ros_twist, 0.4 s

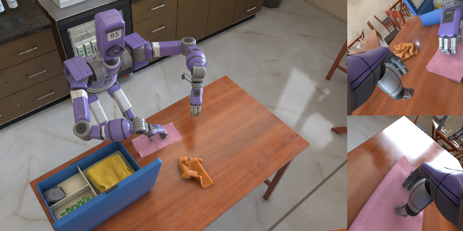R 528 20 16, 0 1 -100, 9 100 1, 50, tips 15 15 124, 21 79 125, 4 79 125, -13 80 121. L 572 244 142, 7 -5 -100, -76 64 -8, 40, tips 15 -19 124, 21 -74 125, 4 -75 125, -13 -75 122. Base. Camera 1401 -586 1486, -49 41 -77, 61 79 3

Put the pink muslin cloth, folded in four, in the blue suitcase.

right_twist: {linear: {x: 0.000, y: 0.000, z: 0.000}, angular: {x: 0.00, y: 0.00, z: 0.00}}
right_gripper: {position: 0.039}
right_thumb: {thumb_x: 0.000, thumb_y: 0.013, thumb_z: 0.000}
right_index: {index_x: 0.000, index_y: -0.013, index_z: 0.000}
right_middle: {middle_x: 0.000, middle_y: -0.013, middle_z: 0.000}
right_ring: {ring_x: 0.000, ring_y: -0.011, ring_z: 0.000}
left_twist: {linear: {x: 0.000, y: 0.000, z: 0.000}, angular: {x: 0.00, y: 0.00, z: 0.00}}
left_gripper: {position: 0.040}
left_thumb: {thumb_x: 0.000, thumb_y: 0.000, thumb_z: 0.000}
left_index: {index_x: 0.000, index_y: 0.000, index_z: 0.000}
left_middle: {middle_x: 0.000, middle_y: 0.000, middle_z: 0.000}
left_ring: {ring_x: 0.000, ring_y: 0.000, ring_z: 0.000}
cmd_vel: {linear: {x: 0.000, y: 0.000}, angular: {z: 0.000}}
